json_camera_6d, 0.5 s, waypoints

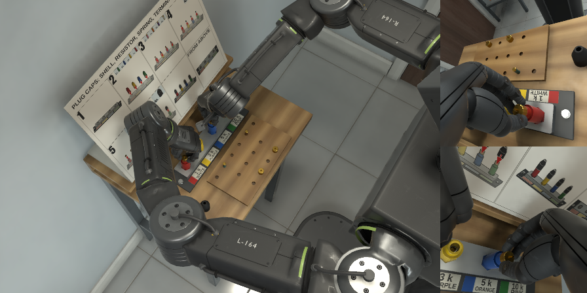R -21 -68 1232, 13 53 84, -53 -67 51, 9, tips 12 29 104, 20 51 106, 6 51 105, -8 35 51, -18 33 46. L -88 25 1195, -16 41 90, -98 7 -20, 8, tips 12 -29 105, 21 -50 106, 5 -49 105, -8 -35 51, -18 -34 47. Base. Camera 1189, -2 -39 -92
{"right": {"position": [-0.021, -0.068, 1.232], "rotation": [-0.836, 0.512, -0.199, -0.535, -0.675, 0.509], "gripper": 0.009, "thumb": [0.012, 0.029, 0.104], "index": [0.020, 0.051, 0.106], "middle": [0.006, 0.051, 0.105], "ring": [-0.008, 0.035, 0.051], "little": [-0.018, 0.033, 0.046]}, "left": {"position": [-0.088, 0.025, 1.195], "rotation": [0.144, 0.908, -0.393, -0.977, 0.066, -0.205], "gripper": 0.008, "thumb": [0.012, -0.029, 0.105], "index": [0.021, -0.050, 0.106], "middle": [0.005, -0.049, 0.105], "ring": [-0.008, -0.035, 0.051], "little": [-0.018, -0.034, 0.047]}, "base": [0.000, 0.000, 0.000]}

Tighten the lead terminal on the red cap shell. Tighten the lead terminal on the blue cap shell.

{"right": {"position": [-0.021, -0.068, 1.232], "rotation": [-0.798, 0.562, -0.219, -0.587, -0.640, 0.496], "gripper": 0.006, "thumb": [0.013, 0.029, 0.104], "index": [0.020, 0.050, 0.106], "middle": [0.005, 0.049, 0.105], "ring": [-0.008, 0.035, 0.051], "little": [-0.018, 0.033, 0.046]}, "left": {"position": [-0.088, 0.025, 1.195], "rotation": [0.211, 0.896, -0.391, -0.965, 0.126, -0.231], "gripper": 0.000, "thumb": [0.012, -0.031, 0.104], "index": [0.020, -0.049, 0.105], "middle": [0.005, -0.049, 0.105], "ring": [-0.009, -0.035, 0.051], "little": [-0.018, -0.034, 0.047]}, "base": [0.000, 0.000, 0.000]}
